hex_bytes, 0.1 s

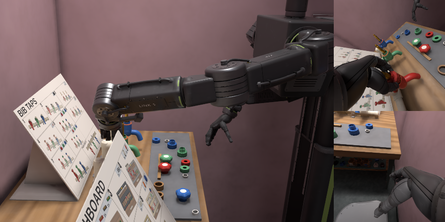R 232 595 1328, 8 84 -53, -88 31 36, 81, tips 13 -10 103, 18 89 104, 3 90 105, -11 90 102, -24 88 86. L -135 444 921, 0 100 -2, 9 -2 -100, 27, tips 16 -20 104, 21 -60 105, 5 -59 104, -9 -36 47, -18 -35 43. Camera 570, 1 33 94, 100 -3 0

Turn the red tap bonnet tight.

8008078018008008000008008008008008008008008008008008008008008008007FF7FF8007F97F880EDA080287583980D7B881A8007D0810800800800800800800
